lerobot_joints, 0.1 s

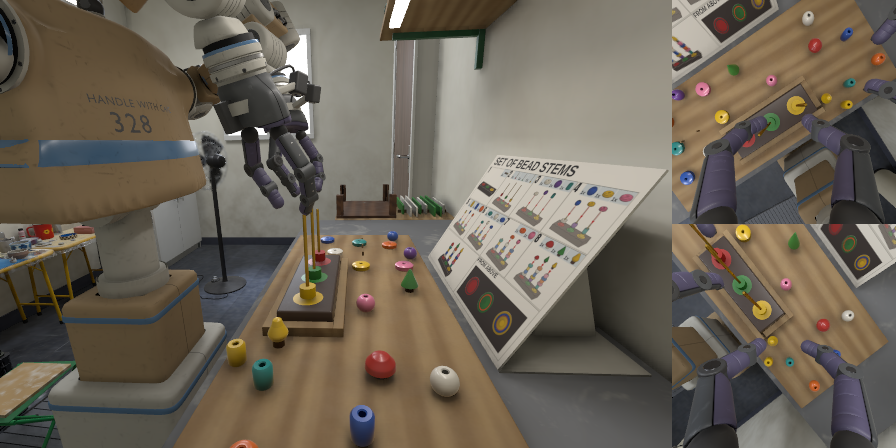R joints 125 41 -112 126 -59 9 -142, 381 -188 230, 23 27 -94, 76 -65 0, 40, tips 0 -29 146, 0 28 147. L joints 117 -10 -98 93 -70 5 -106, 381 -56 232, 31 -19 -93, -52 -85 1, 40, tips 0 29 146, 0 -28 147. Torso joints 512. Base. Camera 465 -577 300, -6 97 -25, 100 6 -2
{"right_j1.pos": 125.4, "right_j2.pos": 40.9, "right_j3.pos": -112.4, "right_j4.pos": 125.8, "right_j5.pos": -58.6, "right_j6.pos": 8.7, "right_j7.pos": -142.3, "right_grip.pos": 32, "right_thumb_x.pos": 0.0, "right_thumb_y.pos": -28.9, "right_thumb_z.pos": 145.9, "right_index_x.pos": 0.0, "right_index_y.pos": 27.8, "right_index_z.pos": 146.8, "left_j1.pos": 117.5, "left_j2.pos": -9.5, "left_j3.pos": -97.8, "left_j4.pos": 92.9, "left_j5.pos": -69.5, "left_j6.pos": 4.9, "left_j7.pos": -105.9, "left_grip.pos": 32, "left_thumb_x.pos": 0.0, "left_thumb_y.pos": 29.1, "left_thumb_z.pos": 146.3, "left_index_x.pos": 0.0, "left_index_y.pos": -27.7, "left_index_z.pos": 146.6, "t1.pos": 511.6, "forward.pos": 0.0, "left.pos": 0.0, "turn_left.pos": 0.0}

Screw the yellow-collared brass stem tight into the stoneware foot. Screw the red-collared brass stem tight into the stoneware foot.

{"right_j1.pos": 122.5, "right_j2.pos": 34.8, "right_j3.pos": -111.3, "right_j4.pos": 120.6, "right_j5.pos": -55.2, "right_j6.pos": 11.7, "right_j7.pos": -152.9, "right_grip.pos": 32, "right_thumb_x.pos": 0.0, "right_thumb_y.pos": -28.7, "right_thumb_z.pos": 145.9, "right_index_x.pos": 0.0, "right_index_y.pos": 28.2, "right_index_z.pos": 146.8, "left_j1.pos": 123.3, "left_j2.pos": -9.7, "left_j3.pos": -100.6, "left_j4.pos": 96.0, "left_j5.pos": -70.1, "left_j6.pos": 8.9, "left_j7.pos": -89.6, "left_grip.pos": 32, "left_thumb_x.pos": 0.0, "left_thumb_y.pos": 29.7, "left_thumb_z.pos": 146.3, "left_index_x.pos": 0.0, "left_index_y.pos": -28.5, "left_index_z.pos": 146.6, "t1.pos": 512.0, "forward.pos": 0.1, "left.pos": 0.0, "turn_left.pos": 0.0}
